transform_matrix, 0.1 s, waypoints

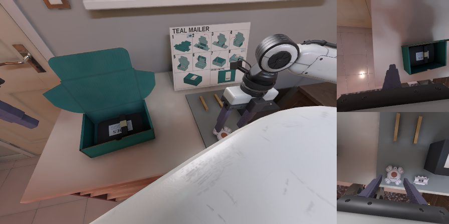R 226 -353 947, -6 4 -100, -36 -93 -2, 78. L 523 209 1020, -4 -21 -98, -20 -96 21, 0. Base. Head -31 52. Camera 135 -39 1332, 53 -32 -78, -51 -86 0
right matrix: 0.932 -0.357 -0.060 0.226 -0.355 -0.934 0.043 -0.353 -0.071 -0.018 -0.997 0.947; gripper: 0.078
left matrix: 0.980 -0.195 -0.042 0.523 -0.200 -0.957 -0.209 0.209 0.001 0.213 -0.977 1.020; gripper: 0.000
base: 0.000 0.000 0.000
head: -0.539 0.899

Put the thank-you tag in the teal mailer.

right matrix: 0.932 -0.358 -0.061 0.224 -0.356 -0.934 0.037 -0.357 -0.070 -0.013 -0.997 0.931
left matrix: 0.980 -0.195 -0.042 0.523 -0.200 -0.958 -0.208 0.210 0.001 0.212 -0.977 1.020
head: -0.533 0.897
